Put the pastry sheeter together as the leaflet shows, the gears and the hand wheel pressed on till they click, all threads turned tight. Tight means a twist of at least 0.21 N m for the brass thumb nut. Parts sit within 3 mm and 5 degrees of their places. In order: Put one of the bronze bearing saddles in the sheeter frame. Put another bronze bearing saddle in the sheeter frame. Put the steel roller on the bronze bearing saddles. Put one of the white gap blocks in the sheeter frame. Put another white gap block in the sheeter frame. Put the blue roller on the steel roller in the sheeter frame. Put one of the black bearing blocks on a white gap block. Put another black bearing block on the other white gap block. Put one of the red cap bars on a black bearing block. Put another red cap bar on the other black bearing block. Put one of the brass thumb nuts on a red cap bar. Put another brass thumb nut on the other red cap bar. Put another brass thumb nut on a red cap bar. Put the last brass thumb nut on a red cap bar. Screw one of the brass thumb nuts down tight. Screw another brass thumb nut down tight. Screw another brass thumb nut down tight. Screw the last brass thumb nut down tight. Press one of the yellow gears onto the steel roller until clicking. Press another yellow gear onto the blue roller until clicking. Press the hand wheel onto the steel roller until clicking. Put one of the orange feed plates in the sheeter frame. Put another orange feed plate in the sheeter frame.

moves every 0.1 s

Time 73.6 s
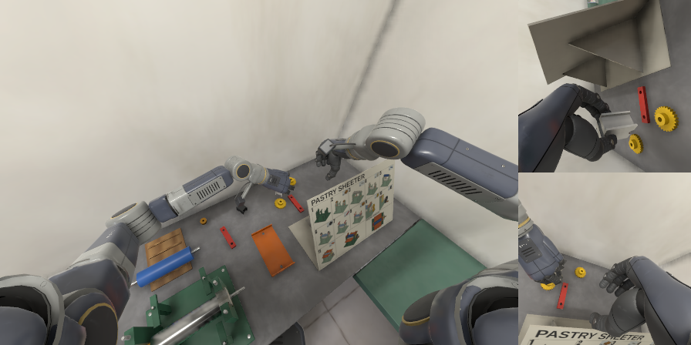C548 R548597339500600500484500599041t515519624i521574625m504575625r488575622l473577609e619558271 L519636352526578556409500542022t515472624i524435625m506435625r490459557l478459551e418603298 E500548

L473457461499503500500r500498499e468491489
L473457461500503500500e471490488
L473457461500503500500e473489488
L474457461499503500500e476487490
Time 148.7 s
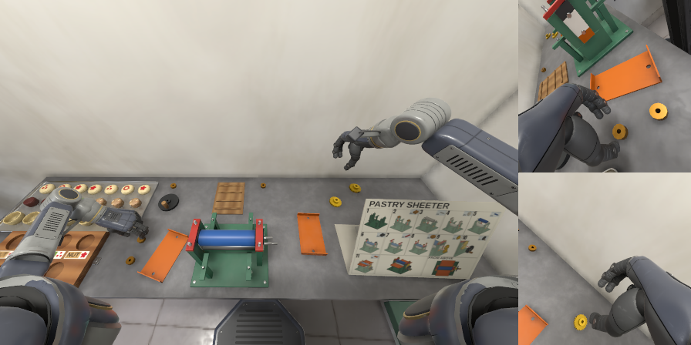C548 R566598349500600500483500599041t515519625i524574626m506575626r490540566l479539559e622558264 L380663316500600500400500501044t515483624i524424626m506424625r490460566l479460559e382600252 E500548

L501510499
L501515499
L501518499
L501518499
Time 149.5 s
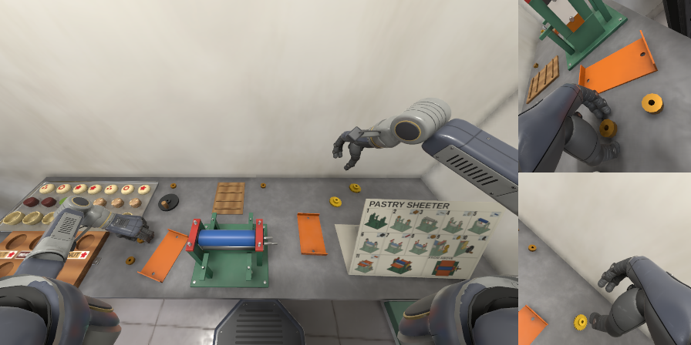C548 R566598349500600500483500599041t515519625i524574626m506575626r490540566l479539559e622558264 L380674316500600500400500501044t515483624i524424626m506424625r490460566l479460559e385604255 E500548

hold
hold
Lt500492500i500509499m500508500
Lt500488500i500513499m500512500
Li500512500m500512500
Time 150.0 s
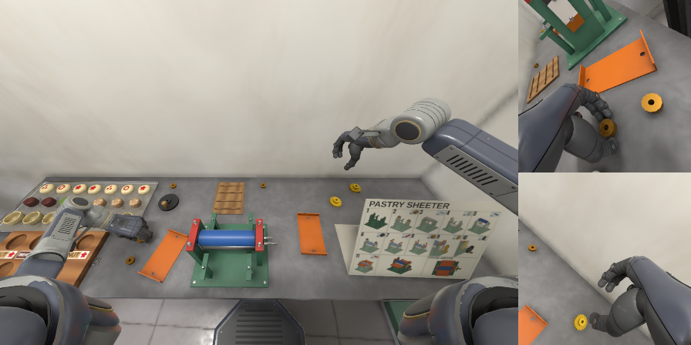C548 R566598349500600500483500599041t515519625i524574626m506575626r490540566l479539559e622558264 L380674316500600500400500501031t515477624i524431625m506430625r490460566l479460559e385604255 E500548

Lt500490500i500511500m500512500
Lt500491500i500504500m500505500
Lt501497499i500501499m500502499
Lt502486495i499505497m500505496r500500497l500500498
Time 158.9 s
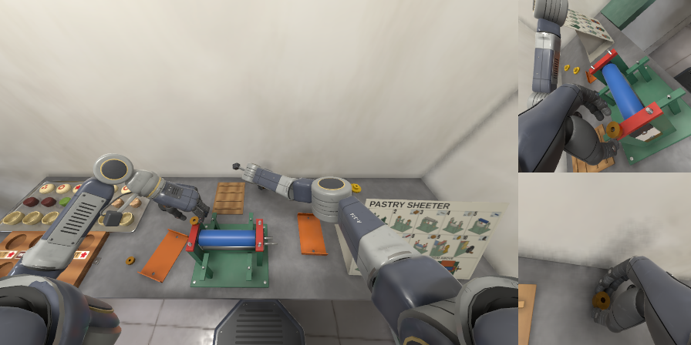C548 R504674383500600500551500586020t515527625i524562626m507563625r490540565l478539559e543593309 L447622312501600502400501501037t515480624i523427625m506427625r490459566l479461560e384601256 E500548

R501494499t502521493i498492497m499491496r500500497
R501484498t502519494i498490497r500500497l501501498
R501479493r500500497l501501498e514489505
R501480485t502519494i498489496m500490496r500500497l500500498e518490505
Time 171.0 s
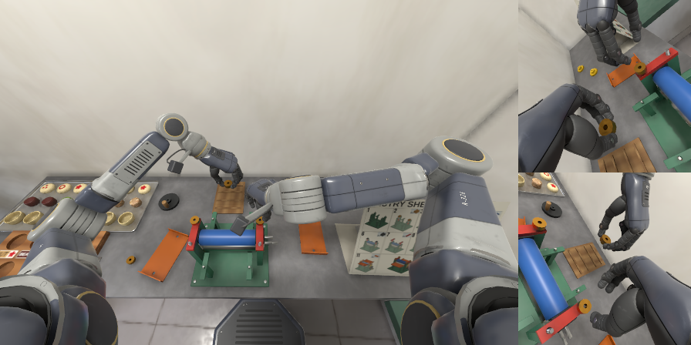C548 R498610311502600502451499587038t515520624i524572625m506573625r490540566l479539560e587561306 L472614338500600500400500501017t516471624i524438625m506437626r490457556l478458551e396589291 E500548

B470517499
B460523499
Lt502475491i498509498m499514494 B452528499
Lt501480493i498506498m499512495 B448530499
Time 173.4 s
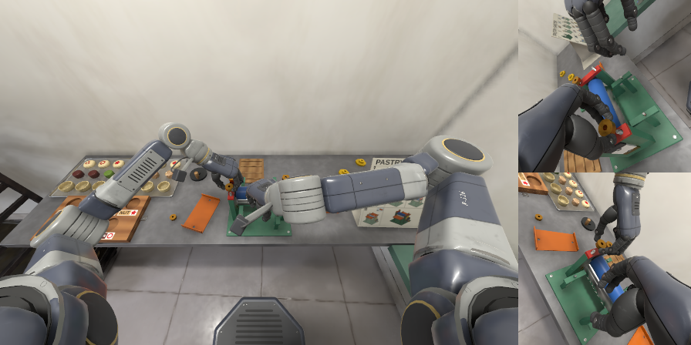C548 R499610312502600503450499587038t515520624i524572625m506573625r490540566l479539560e587561307 L473620339500600504400500500018t514471624i523438625m505437626r490457556l478458551e396593289 E500548

L500512500
L501505499
hold
hold
hold
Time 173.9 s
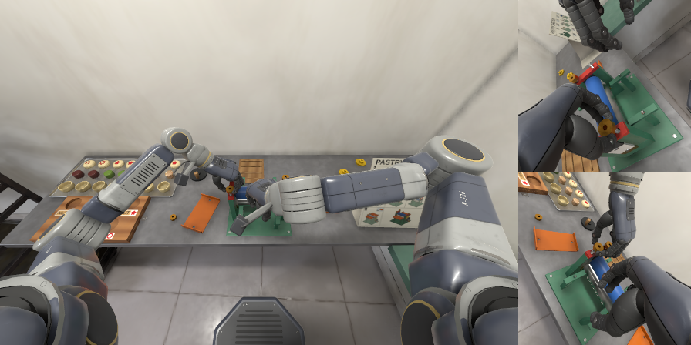C548 R499610312502600503451499587038t515520624i524572625m506573625r490540566l479539560e587561307 L473623339500600504400500500018t514471624i523438625m505437626r490457556l478458551e397595288 E500548

hold
L499500498499500500500
L499501498498500500500
L500503498
L501504498
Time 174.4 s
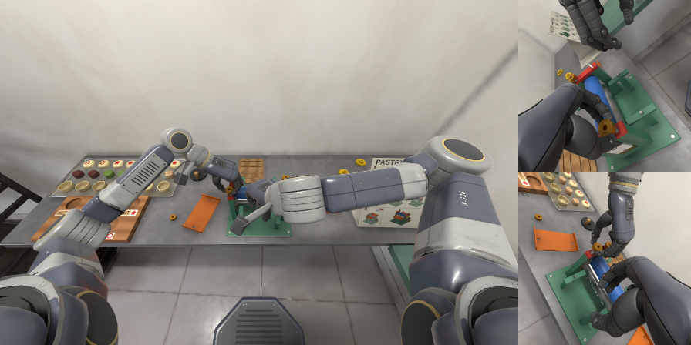C548 R499610312502600503451499587038t515520624i524572625m506573625r490540566l479539560e587561307 L473623339500600502400500500018t514471624i523438625m505437626r490457556l478458551e397595288 E500548

L500505499
L500505499
L500506499
L500507499
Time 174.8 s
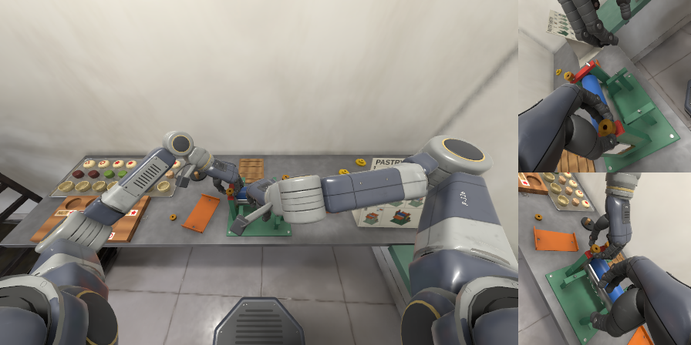C548 R499610312502600503451499587038t515520624i524572625m506573625r490540566l479539560e587561307 L472626339500600502400500500018t514471624i523438625m505437626r490457556l478458551e397597287 E500548

L500505499
hold
Lt500478492m500514494
L500501499t501475491i499509497m500515493
Lt501480494i499507498m500512495
Lt500493498i500502499m500504498
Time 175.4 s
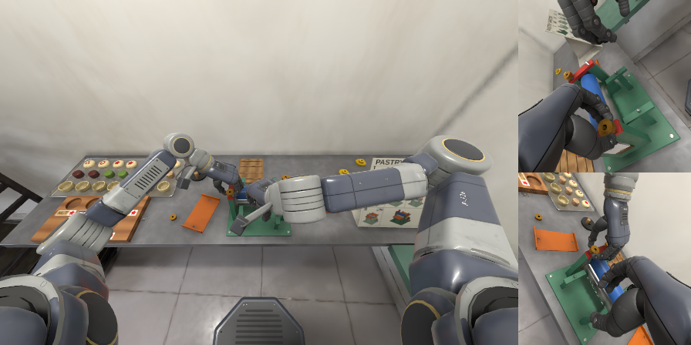C548 R499610312502600503451499587038t515520624i524572625m506573625r490540566l479539560e587561307 L472627339500600502400500500018t514470624i523438625m505436626r490457556l478458551e397598287 E500548

Lt500501500i500499500m500499500
Lt500502500i500498500m500498500
Lt500503500i500497500m500497500
Lt500504500i500496500m500496500
Lt500511500i500488500m500488499r500500503l500501504
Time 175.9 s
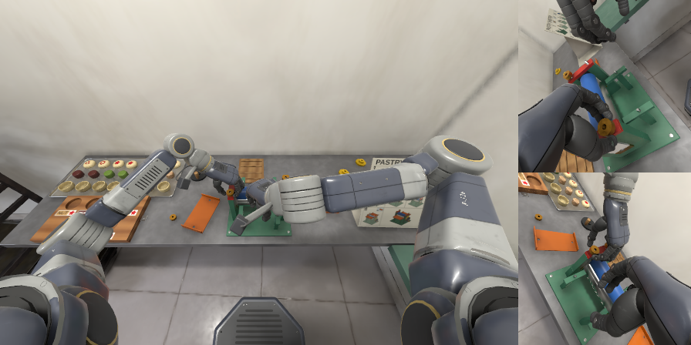C548 R499610312502600503451499587038t515520624i524572625m506573625r490540566l479539560e587561307 L472627339500600502400500500025t514474624i523434625m506433626r490457556l478458551e397598287 E500548

Lt501509500m500490499r500501504l500501503
Lm501494500r500502507l501502506
Lr500501504l500500503
Lr500499504l500500503
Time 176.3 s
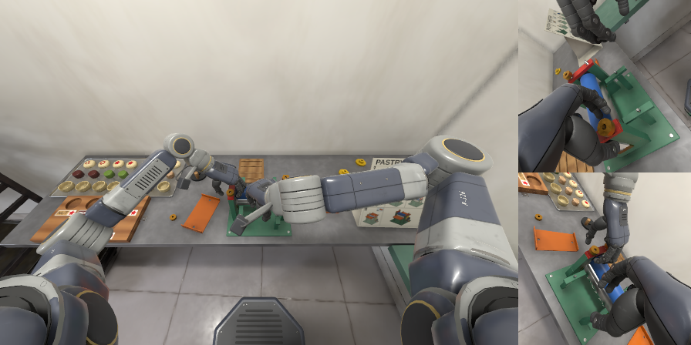C548 R499610312502600503451499587038t515520624i524572625m506573625r490540566l479539560e587561307 L472627339500600502400500500044t515483624i523424625m506423626r490459562l478460556e397598287 E500548

Lr500500502l500500502
Lr500500502
hold
L500497499r500501501l501500501
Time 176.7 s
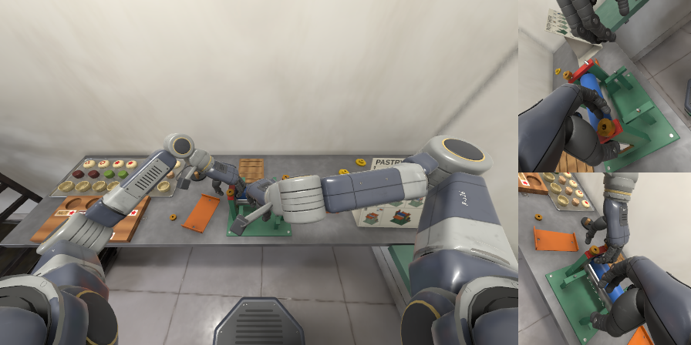C548 R499610312502600503451499587038t515520624i524572625m506573625r490540566l479539560e587561307 L472627339500600502400500500044t515483624i523424625m506424626r490459564l478460558e397598287 E500548

L500488499r500501501e498491505
L499478499500499500500r500501501e496486507
L491472499500494500500r500500501l500501501
L480474499500487500500
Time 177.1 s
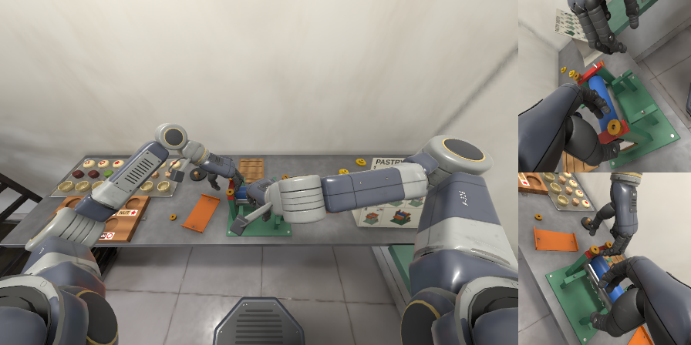C548 R498610312502600503451499587038t515520624i524572625m506573625r490540566l479539560e587561306 L470618339500600502400500494044t515483624i523424625m506424626r490460566l479461559e395593287 E500548

L466495499499478500500
L455518499499470500500
L450531499500467500500e485524447
L449535499500466500500e491524446
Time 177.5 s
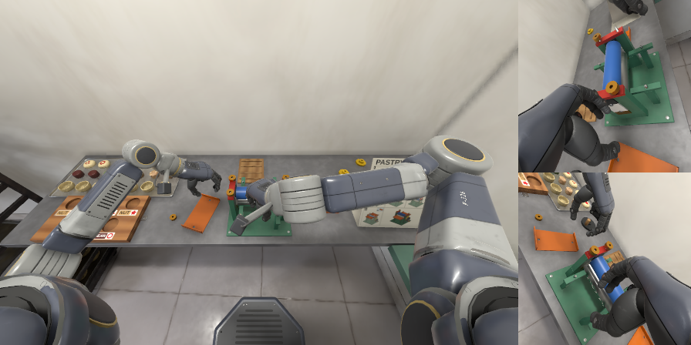C548 R499610312502600503450499587038t515520624i524572625m506573625r490540566l479539560e587561307 L450626339500600501413500451044t515483624i523424625m506424626r490460566l479461560e388600271 E500548

L449536499500466500500e499525449
L450536499500467500500e506525453
L450536500500467501500e512523459
L450536500500466501500e516521465
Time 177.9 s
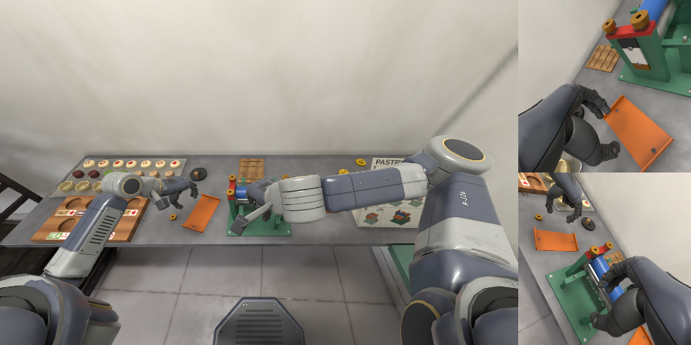C548 R499610312502600503451499587038t515520624i524572625m506573625r490540566l479539560e587561307 L427642340500600500448500414044t515483624i523424625m506424626r490460566l479461560e390611249 E500548

L452535499500467500500
L455533499500470500500
L461528499499474501500
L468524499499479501500
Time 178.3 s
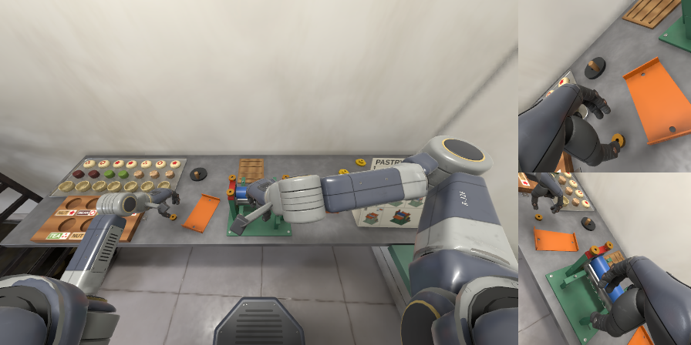C548 R499610312502600503451499587038t515520624i524572625m506573625r490540566l479539560e587561307 L410655340500600500485500401044t515483624i523424625m506424626r490460566l479461560e398619239 E500548

L480522500500486501500
L490519499500493501500
L497511499
hold
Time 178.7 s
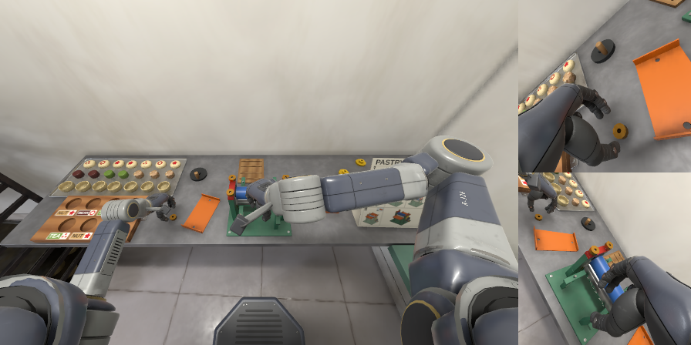C548 R499610312502600503451499587038t515520624i524572625m506573625r490540566l479539560e587561307 L404663340500600499499499400044t515483624i523424625m506424626r490460566l479461560e402622237 E500548

hold
hold
hold
L501506499501499500500e500500499
L501513499e503502499
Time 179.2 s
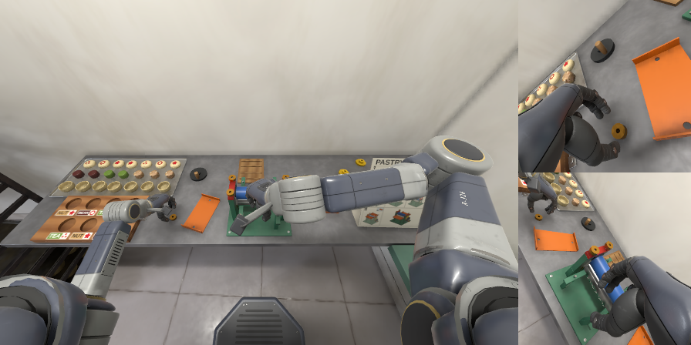C548 R499610312502600503451499587038t515520624i524572625m506573625r490540566l479539560e587561307 L404665340500600500500500400044t515483624i523424625m506424626r490460566l479461560e402622237 E500548

L501518499
L500519500
L501516500
L501512499501500500500
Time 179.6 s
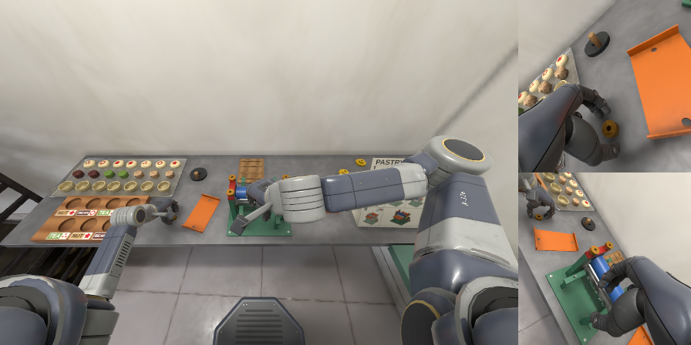C548 R499610312502600503451499587038t515520624i524572625m506573625r490540566l479539560e587561307 L405673340500600500500500400044t515483624i523424625m506424626r490460566l479461560e405624237 E500548

L501506499
L501501499
hold
hold
Lt500496500i500504500m500505499
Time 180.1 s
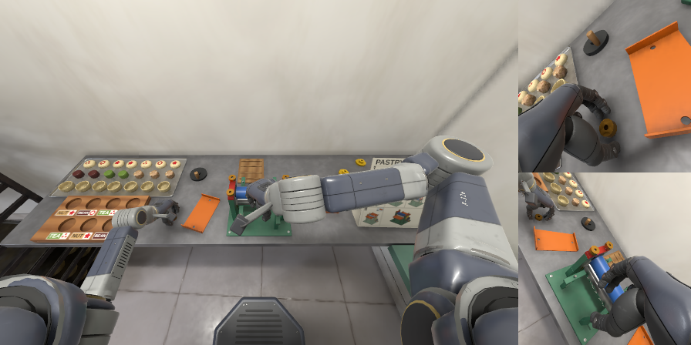C548 R499610312502600503451499587038t515520624i524572625m506573625r490540566l479539560e587561307 L405674340500600501500501400044t515483624i523424625m506424626r490460566l479461560e406624236 E500548

Lt500488500i500512500m500513499
hold
Lt500489500i500512500m500512500
Lt500490500i500508500m500504500
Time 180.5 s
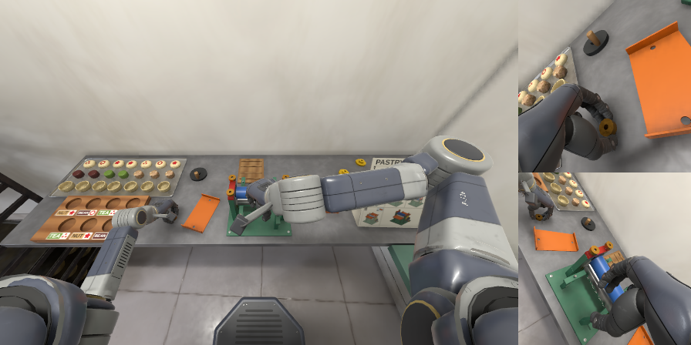C548 R499610312502600503451499587038t515520624i524572625m506573625r490540566l479539560e587561307 L405674340500600501500501400021t515473625i524436626m507436626r490460566l479461560e406624236 E500548

Lt500503500i500505500m500499500
Lt500494498i500502499m500503498
Lt502484494i499506497m499509496r500500497l500499498
Lt502478493i498507497m499510496l501500497
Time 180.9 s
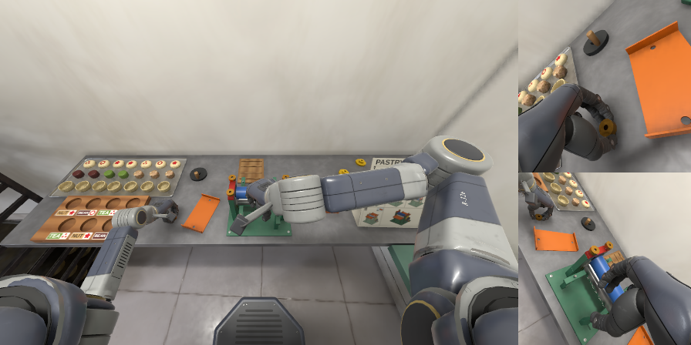C548 R499610312502600503451499587038t515520624i524572625m506573625r490540566l479539560e587561307 L405674340500600501500501400019t515472624i524438625m506436625r490460565l478461559e406624236 E500548

Lt502480494i498508497l501499497
R502499499 L501497499i498509497m500511496r500500497l501499497
R509498503500501500500 L501489499t502481494i499510497r500500497
R518496509500503500500 L500478499t502480494l500500498
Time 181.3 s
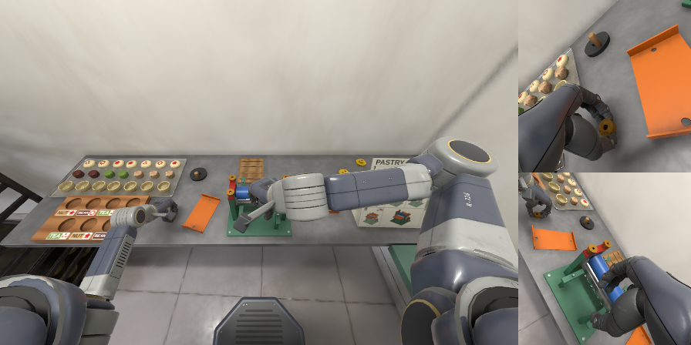C548 R501609313502600503452499587038t515520624i524572625m506573625r490540566l479539560e589561306 L405671340500600501500501400018t515471624i524438625m507437625r490460561l479460555e406624236 E500548

R528495514500504501500 L501467499t502479493r500500497l500500498
R535494517500505501500e536499473 L502459499m499511496l500500498e484489505
R542492521500506500500e539498466 L504450499500502500500t502476492i498511497m499513495r500499497l500499498e479485508
R547491525500507500500e538500461 L508444499500504500500t502473490i498512496m499514494l500499498e477482512
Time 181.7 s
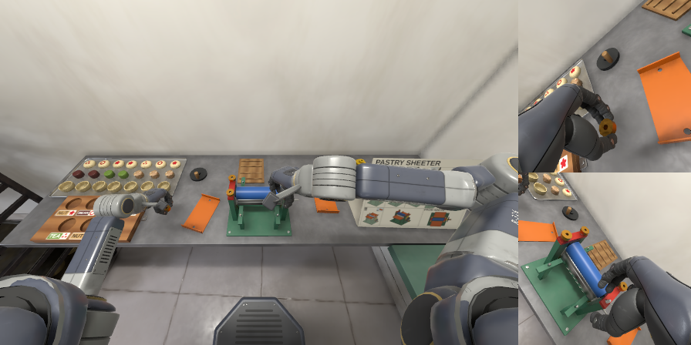C548 R517607322502600502459499591038t515520624i524572625m506573625r490540566l479539560e604561294 L405652340500600501498501400018t515471624i524438625m506437625r490459558l479459553e399620238 E500548

R550490528499507501500e535502458 L516442499500508500500e475480516
R552490529499508501500e529502459 L525444499500512500500i498512495r499499498l500499498e475477520
R553490528500508500500e523502463 L535450499500517500500
R552490528500508500500e518501468 L543456499500521500500
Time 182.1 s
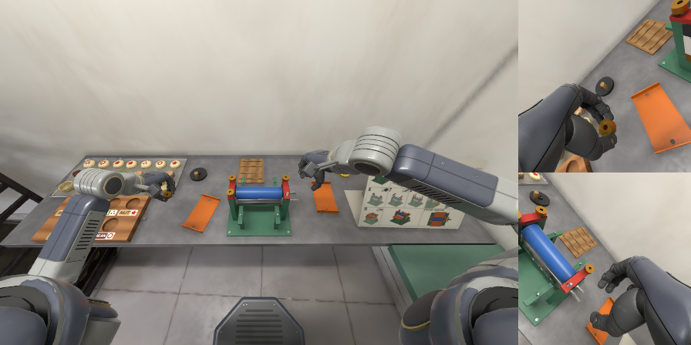C548 R540602335501600501470499595038t515520624i524572625m506573625r490540566l479539560e617562276 L418629340500600501477501403018t515471624i524439625m507437625r490458556l478458551e389610246 E500548

R550490528500508501500 L550466499499525499500
R548491526500507500500 L555475500499528499500
R542493522500506500500e504500488 L559484500500530500500
R535494518500505500500e503498491 L561491500501531500500e504488539
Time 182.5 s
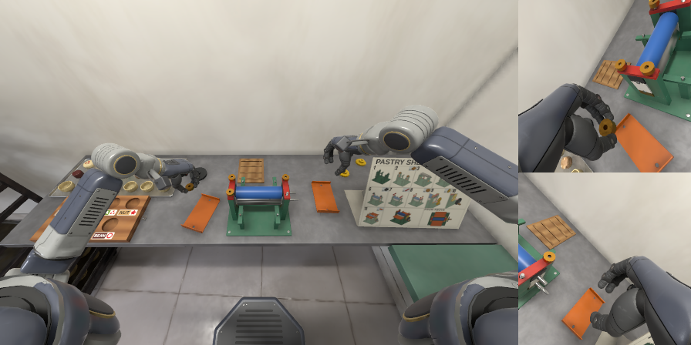C548 R559598345500600500480500598038t515520624i524572625m506573625r490540566l479539560e621562267 L442618340499600500438500421018t515471624i524439625m507437625r490458556l478458551e386602261 E500548

R527494514500504500500e502498495 L561495500500531499500e509488540
R519495510500503500500 L561497499500531499500e515489543
R510498504500502500500 L562499499500531500500e520490546
L562499499500531500500e526489547
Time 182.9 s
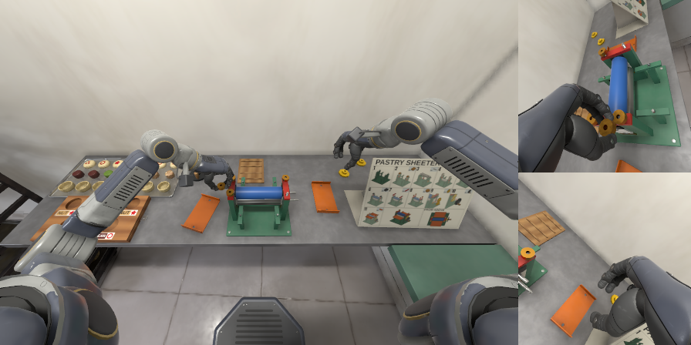C548 R566598349500600500484500599038t515520624i524572625m506573625r490540566l479539560e621562265 L470618340499600500409500459018t515471624i524439625m507437625r490458556l478458551e392598280 E500548

R500499499 L561498499500530499500e532488546
L561498499501530499500e538487545
L561498499501531499500e545486544
L561498499500531500500e552485540
